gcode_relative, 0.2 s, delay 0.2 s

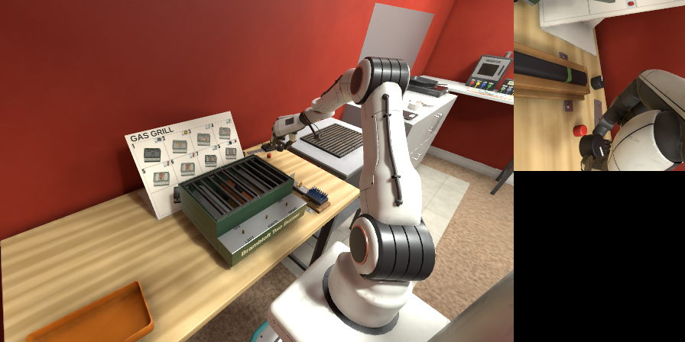R 680 -397 861, 32 -30 -90, 70 72 1, 13, tips 21 43 177, 22 92 178, 9 64 89, -14 61 80, -31 60 73. Base. Camera 37 399 1401, 58 -58 -57, -67 -74 7

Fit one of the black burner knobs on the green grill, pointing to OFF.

G91 G1 X-30.7 Y30.6 Z15.1 A0.2 B0.2 C7.3 S0.0
